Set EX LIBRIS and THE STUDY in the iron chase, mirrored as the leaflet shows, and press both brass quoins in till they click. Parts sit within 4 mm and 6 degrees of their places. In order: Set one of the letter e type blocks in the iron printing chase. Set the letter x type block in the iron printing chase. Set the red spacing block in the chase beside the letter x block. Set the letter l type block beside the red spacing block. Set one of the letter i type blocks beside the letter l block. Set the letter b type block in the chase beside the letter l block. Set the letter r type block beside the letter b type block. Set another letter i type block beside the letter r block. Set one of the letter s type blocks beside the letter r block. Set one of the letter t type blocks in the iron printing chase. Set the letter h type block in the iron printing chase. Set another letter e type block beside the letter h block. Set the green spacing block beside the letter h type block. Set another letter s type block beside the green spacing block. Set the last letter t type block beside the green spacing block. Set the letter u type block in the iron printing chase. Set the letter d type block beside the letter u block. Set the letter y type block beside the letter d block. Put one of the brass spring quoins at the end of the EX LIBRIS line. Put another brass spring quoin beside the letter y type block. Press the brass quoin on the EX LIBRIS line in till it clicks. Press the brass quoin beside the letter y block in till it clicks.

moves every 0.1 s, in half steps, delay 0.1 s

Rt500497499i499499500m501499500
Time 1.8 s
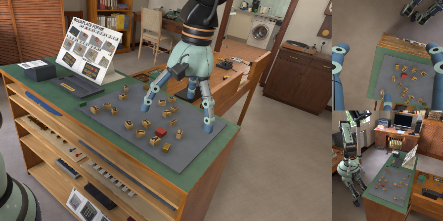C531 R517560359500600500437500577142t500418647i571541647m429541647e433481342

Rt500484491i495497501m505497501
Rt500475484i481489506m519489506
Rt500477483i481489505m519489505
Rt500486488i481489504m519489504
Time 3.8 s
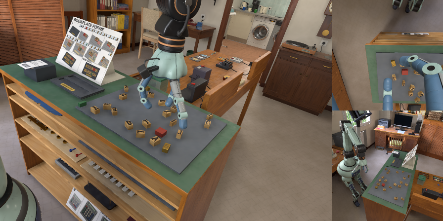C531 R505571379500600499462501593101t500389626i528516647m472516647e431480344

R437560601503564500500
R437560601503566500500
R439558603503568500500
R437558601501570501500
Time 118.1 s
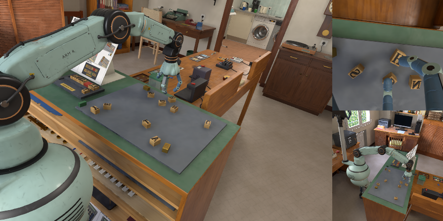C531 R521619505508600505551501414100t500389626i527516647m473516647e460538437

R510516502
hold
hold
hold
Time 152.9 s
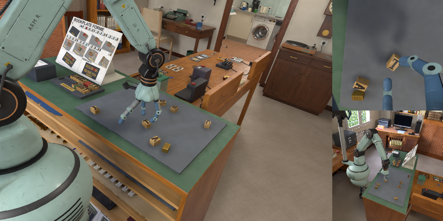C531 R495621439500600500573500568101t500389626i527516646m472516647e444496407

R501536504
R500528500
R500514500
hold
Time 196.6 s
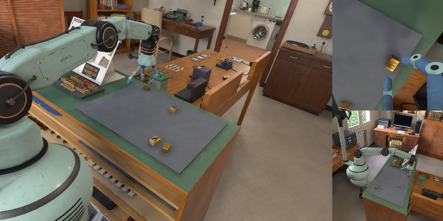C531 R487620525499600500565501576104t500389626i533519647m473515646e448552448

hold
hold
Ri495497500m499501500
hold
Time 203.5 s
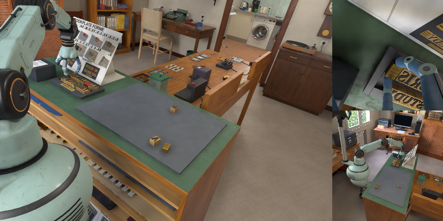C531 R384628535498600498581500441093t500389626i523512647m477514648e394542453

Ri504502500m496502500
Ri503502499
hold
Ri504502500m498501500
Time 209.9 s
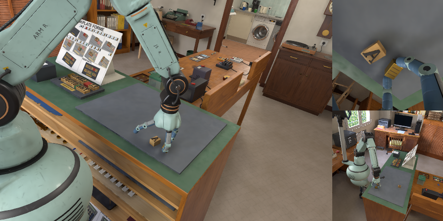C531 R516629409500600500595500468093t500389626i524513648m478512647e461500395

R500482500
R496462504
R475448523501492499500
R449446542500480500500
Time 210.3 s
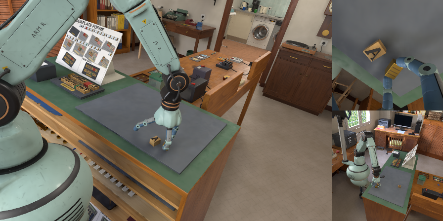C531 R516626409500600500595500468093t500389626i524513648m478513647e459498394

R426464561500468500500
R411484574501458499500
R405494579501452499500
R403498581503446500500
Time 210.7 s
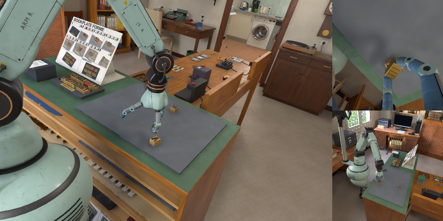C531 R500617422501600500600499491093t500389626i524513648m478513647e444491398

R403500581503440500500
R405500579501436499500
R405500579501434499500
R403500581501432499500
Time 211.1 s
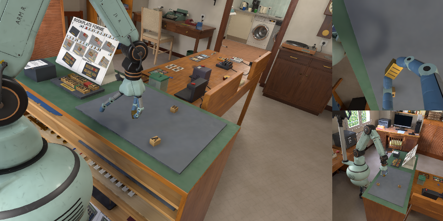C531 R479616439502600502594497534093t500389626i524513648m478513647e431489404

R405500579501428499500
R405500582501426499500
R405500582501426499500
R403500581502424496500
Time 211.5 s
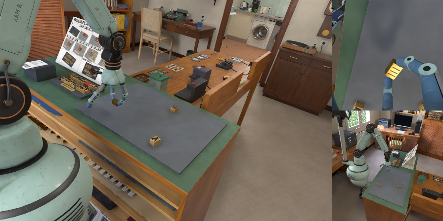C531 R458616457503600503563496578093t500389626i524513648m478513647e420489409

R405500579502426496500
R403500581500426497500
R405500582500426497500
R405502582502428496500
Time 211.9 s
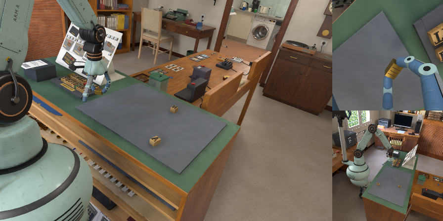C531 R436616475504600505511495599093t500389626i524513648m478513647e411492415

R402502582502430496500
R403500581499434496500
R405500582499438496500
R406500581502442496500
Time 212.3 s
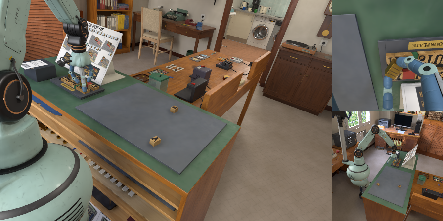C531 R415616493505600507458496591093t500389626i524513648m478513647e402498423

R405502579502448496500
R405502579500454497500
R411506574500460497500
R424512565500470497500
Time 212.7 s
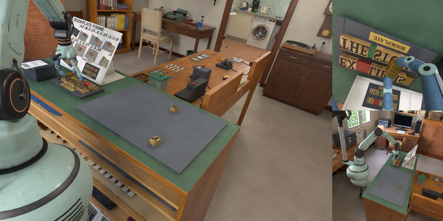C531 R394616510506599508426499567093t500389626i524513648m478513647e394507432

R449522542501482499500
R478526520
R493516507
hold
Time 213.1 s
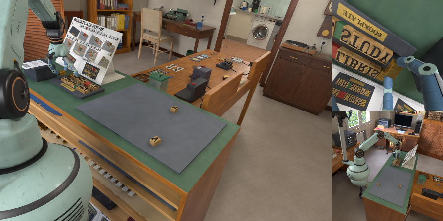C531 R382620520506599509416501555093t500389626i524513648m478513647e389517439

hold
hold
hold
R501512499499502501500
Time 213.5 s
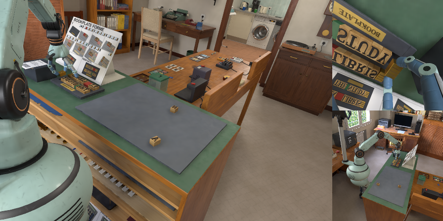C531 R382621520506599509416500555093t500389626i524513648m478513647e389517439

R503524497499506501500
R503528500
R500522500
R497514497
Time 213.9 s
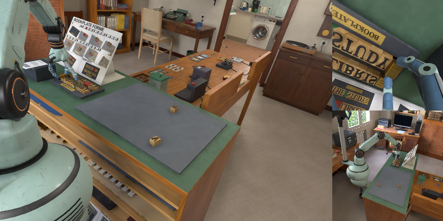C531 R382626520506599509418500557093t500389626i524513648m478513647e389519441

R499506496497500500500
R500504500491500505500
R502506506485500510500
R502506506487500509500
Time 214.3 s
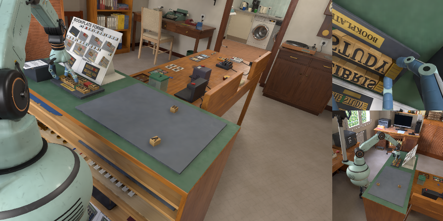C531 R382627520503600504418500557094t500389626i523513648m477513647e389521442

R501504504493500507500
hold
R500500500499500501500
hold
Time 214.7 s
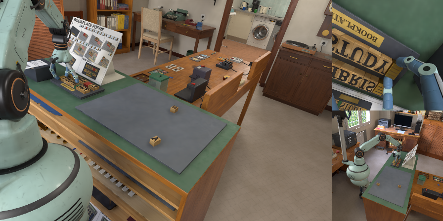C531 R382628520499600499418500557094t500389626i523513648m478514647e391525445

hold
Ri504502500m496502500
Ri503502500m497502500
Ri503502499m497502499
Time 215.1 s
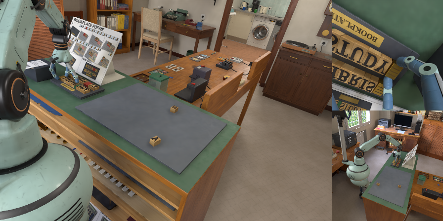C531 R382628520499600498418500557095t500389626i524513648m477514647e391525445

Ri503502500m498502500
Ri505503500m499501500
Rm499500501
hold
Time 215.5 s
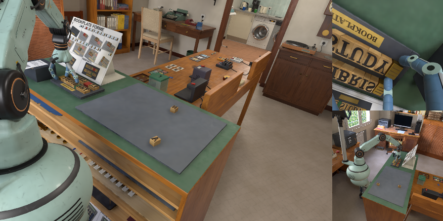C531 R382628520499600499418500557100t500389626i529516647m475516647e391525445

Rm499499501
Rm499499501
hold
hold
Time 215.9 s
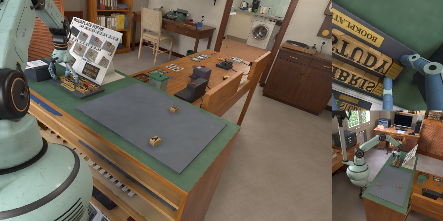C531 R382628520499600499418500557102t500389626i531517647m475515648e391525445

R501484501m498500500
R504468504m498501499
R515470514501500499500i501501500m499501499
R525486526501502499500m500500499
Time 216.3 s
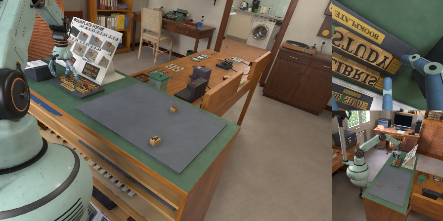C531 R383624521499600499418500557103t500389626i531517647m473515647e392524444

R523504525
R514516519i501501499
R505520509501500499500
R501516501
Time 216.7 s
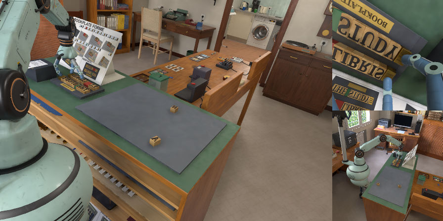C531 R387625526500600499418500558103t500389626i532518647m474515647e394527447

R500512500
R501512499m500502501
R501504499i501502501
R500492500i499502501
